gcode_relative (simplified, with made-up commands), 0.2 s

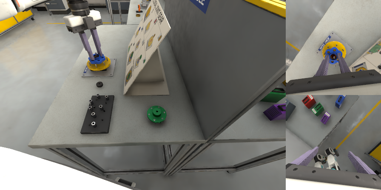R 310 -340 230, 0 0 -100, -64 -77 0, 128. L 583 372 76, -5 -6 -100, 91 -42 -2, 34. Base. Head 15 49. Camera 145 21 387, 63 17 -76, 27 -96 0

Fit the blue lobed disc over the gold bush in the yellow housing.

T2 G91 G1 X1.0 Y0.3 Z-0.2 A0.0 B0.0 C0.0 S0.5
